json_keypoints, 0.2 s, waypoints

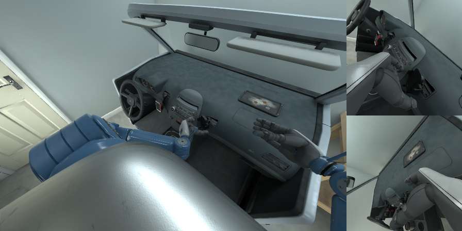R 605 -13 1220, -8 99 -12, 92 2 -39, 136, tips 21 -15 175, 30 148 177, 6 149 178, -18 150 173, -40 147 146. L 595 260 999, 86 -28 -43, -26 -96 11, 79, tips 21 2 177, 22 -135 178, 9 -62 105, -14 -57 94, -30 -55 84. Camera 115 55 1635, 50 46 -73, 68 -73 0
{"right": {"points": [614.0, -132.3, 1234.2, 533.1, -15.3, 1251.1, 676.7, -11.5, 1189.6], "thumb": [21.2, -15.5, 175.3], "index": [29.9, 148.4, 177.0], "middle": [5.6, 149.1, 178.0], "ring": [-17.8, 149.7, 172.7], "little": [-39.9, 147.0, 145.9]}, "left": {"points": [492.3, 293.2, 1051.2, 582.2, 212.1, 1004.3, 607.9, 307.1, 993.8], "thumb": [21.3, 1.9, 176.6], "index": [21.6, -134.7, 178.1], "middle": [8.7, -61.9, 105.1], "ring": [-14.2, -57.5, 93.7], "little": [-30.2, -55.2, 84.2]}}

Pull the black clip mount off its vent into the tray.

{"right": {"points": [613.6, -132.4, 1234.2, 532.7, -15.4, 1251.1, 676.5, -11.6, 1189.9]}, "left": {"points": [518.2, 287.1, 1052.7, 607.4, 205.1, 1006.1, 634.1, 300.3, 995.6], "thumb": [21.7, 1.9, 176.6], "index": [21.6, -134.8, 178.0], "middle": [8.8, -61.9, 104.5], "ring": [-14.2, -57.6, 93.9], "little": [-29.8, -55.2, 84.2]}}
